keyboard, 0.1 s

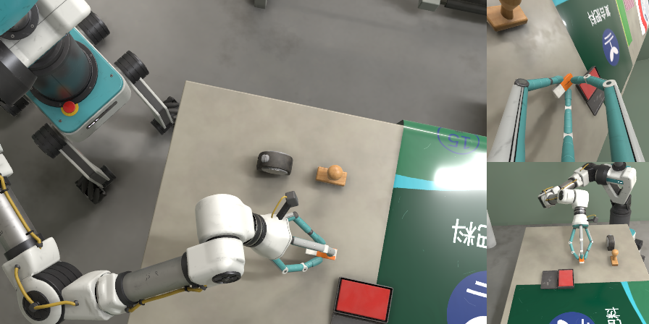R 168 1245 40, 69 71 -15, 16 -35 -92, 20, tips 0 -18 199, 12 7 198, -15 10 199. Camera 1292, 1 98 17, 100 -1 0

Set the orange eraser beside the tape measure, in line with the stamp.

> x15
